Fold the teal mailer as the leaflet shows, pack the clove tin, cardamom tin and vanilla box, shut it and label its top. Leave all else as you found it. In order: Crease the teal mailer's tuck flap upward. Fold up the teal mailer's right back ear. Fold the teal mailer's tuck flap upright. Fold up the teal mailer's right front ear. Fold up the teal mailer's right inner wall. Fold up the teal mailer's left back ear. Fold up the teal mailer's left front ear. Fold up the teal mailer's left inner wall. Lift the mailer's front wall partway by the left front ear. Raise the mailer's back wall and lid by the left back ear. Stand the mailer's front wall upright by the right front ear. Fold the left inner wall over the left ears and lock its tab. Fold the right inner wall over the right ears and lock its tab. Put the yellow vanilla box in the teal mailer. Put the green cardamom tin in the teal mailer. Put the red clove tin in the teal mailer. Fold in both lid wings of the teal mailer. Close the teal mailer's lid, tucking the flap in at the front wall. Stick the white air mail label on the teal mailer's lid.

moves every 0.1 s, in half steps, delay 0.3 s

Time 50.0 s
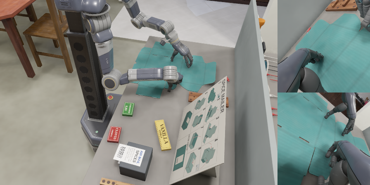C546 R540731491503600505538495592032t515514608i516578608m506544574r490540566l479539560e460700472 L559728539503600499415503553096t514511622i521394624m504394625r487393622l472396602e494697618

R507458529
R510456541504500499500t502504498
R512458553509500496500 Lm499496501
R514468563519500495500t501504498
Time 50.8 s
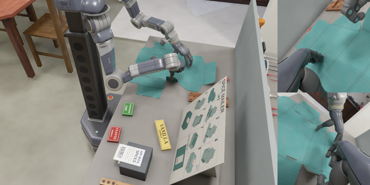C546 R543715501506599511538488592028t516517606i516578607m506544574r490540566l479539560e465699470 L559728539503600499415503553096t514511622i521394624m504394625r487393622l472396602e494697618

R515542550t501496501e490506513
R510544537t500496501e492504507
R507542523e493504509
R505534513t499497500e494502507
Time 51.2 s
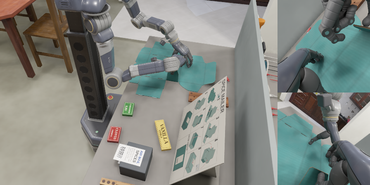C546 R547718515512595530535468588027t517519606i516578607m506544574r490540566l479539560e463701476 L559727539503600499415503553096t514511622i521394624m504393625r487393622l472396602e494697618

R505524507t499498500 Lm499497500
R503514503t499499500
R503506501
R502488495502500499500t499499500
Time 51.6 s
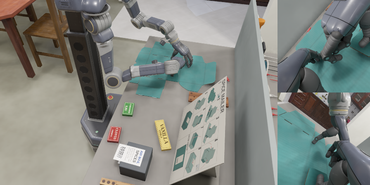C546 R548726521512594531535467587030t517516607i516578607m506544574r490540566l479539560e462702477 L559727539503600499415503553096t514511622i521394624m504393626r487393622l472396602e494697618

R499464487t499499500
R495444465t499500500 Lm498497501
R488436447498500501500
R485438435491500504500t500501500
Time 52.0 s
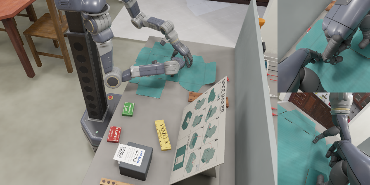C546 R548726521513594531536467587031t516515607i516578607m506544574r490540566l479539560e461702477 L559728539503600499415503553096t514511622i521394624m504393625r487393622l472396602e495697618

R485448435486500508500
R492472458490500506500
hold
R502500499
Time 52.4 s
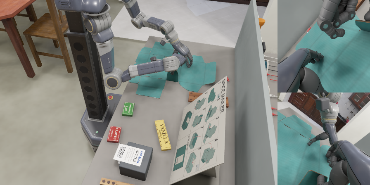C546 R545713511513595528536469588031t516515607i516578607m506544574r490540566l479539560e463700473 L559728539503600499415503553096t514511622i521394624m504393625r487393622l472396602e495697618

hold
hold
hold
R504504500
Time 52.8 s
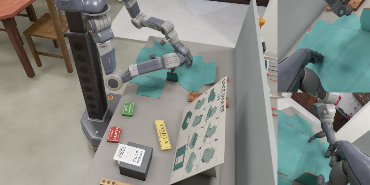C546 R544709505510597524537474589030t516516607i516578607m506544574r490540566l479539560e465699471 L559728539503600499415503553096t514511622i521394624m504394625r487393622l472396602e494697618

R507506502
hold
hold
hold
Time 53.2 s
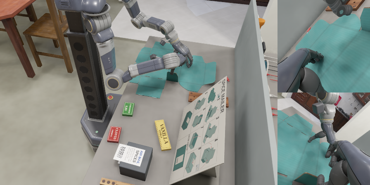C546 R544709505510597524537474589030t516516607i516578607m506544574r490540566l479539560e465699471 L559728539503600499415503553096t514511622i521394624m504394625r487393622l472396602e494697618

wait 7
Lm498497502
hold
hold
hold
Lm499497500
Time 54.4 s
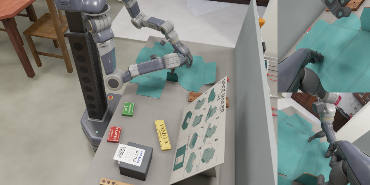C546 R545709506510597524537474589030t516516607i516578607m506544574r490540566l479539560e465699471 L559727539503600499415503553096t514511622i521394624m504394626r487393622l472396602e494697618

hold
hold
hold
R512496498495506504500
R524492495490514506500 Lm498497500
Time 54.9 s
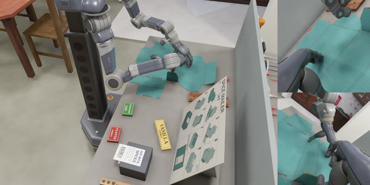C546 R545709506510597524537474589030t516516607i516578607m506544574r490540566l479539560e465699471 L559727539503600499415503553096t514511622i521394624m504394626r487393622l472396602e494697618

R536488493487522510500
R544484491483528511500
R548486492483532511500
R550490491485534510500
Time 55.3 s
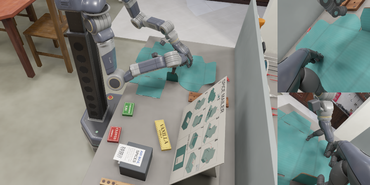C546 R547708505509598520542478588030t516516607i516578607m506544574r490540566l479539560e467698469 L559727539503600499415503553096t514511622i521394624m504394625r487393622l472396602e494697618

R553494492488534509500
R556498495491534505500
R558502495493536505500e535480495 Lm499497501
R560506494495538504500
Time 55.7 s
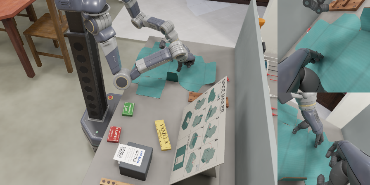C546 R557705502503600506563493578030t516516607i516578607m506544574r490540566l479539560e476694466 L559728539503600499415503553096t514511622i521394624m504394625r487393622l472396602e495697618

R561510496498538501500
R561512496500538500500
R561512496498538501500
R561512498498536501500
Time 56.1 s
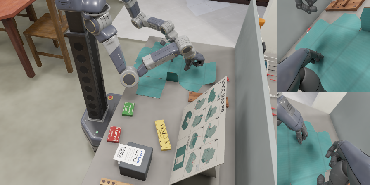C546 R569706501499600500582500558030t516516607i516578607m506544574r490540566l479539560e484689465 L559728539503600499415503553096t514511622i521394624m504394625r487393622l472396602e495697618

R563512497500536504500
R564514494497536510500
R563516491496532517500
R560518489497526520500
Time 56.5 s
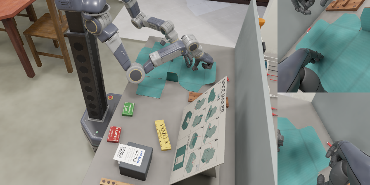C546 R582708500498600500595502532030t516516607i516578607m506544574r490540566l479539560e492686468 L559728539503600499415503553096t514511622i521394624m504394625r487393622l472396602e494697618

R552528490498520522500
R542542492497514525500 Lm498496502
R526552494498508518500
R510556498
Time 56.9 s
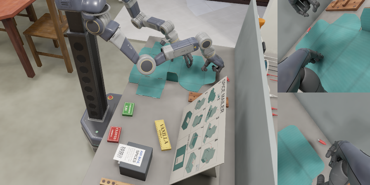C546 R596711498486599500599514508030t516516607i516578607m506544574r490540566l479539560e505675474 L559728539503600499415503553096t515511622i521394624m504394625r487393622l472396602e494697618

R501546497
R499522498500500500500 Lm498496500
R502506499
hold
